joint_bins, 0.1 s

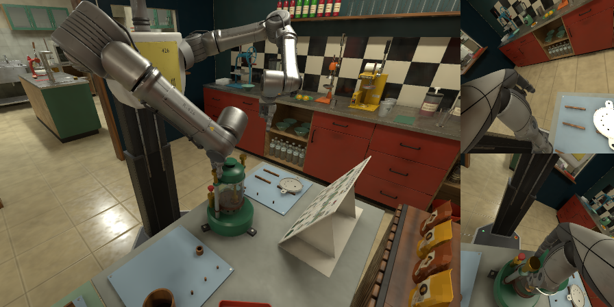R joints 96 38 -124 83 -25 60 52, 524 -71 286, 1 0 -100, -88 48 -1, 21, tips 14 25 134, 17 77 136, 7 47 80, -11 44 71. L joints 96 58 -113 100 -76 93 3, 491 292 342, 0 0 -100, 65 -76 0, 73, tips 9 10 133, 16 -112 134, 7 -47 80, -11 -43 71. Torso joints 909. Base. Camera 980 -506 700, -59 65 -48, 74 67 0

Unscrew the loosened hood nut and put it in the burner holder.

128 138 126 143 136 99 152 52 128 128 128 128 128 128 128 128 128 128 128 128 128 128 128 128 128 128 128 179 128 128 128 128 128 128 128 128 128 128 128 128 128 128 128 128
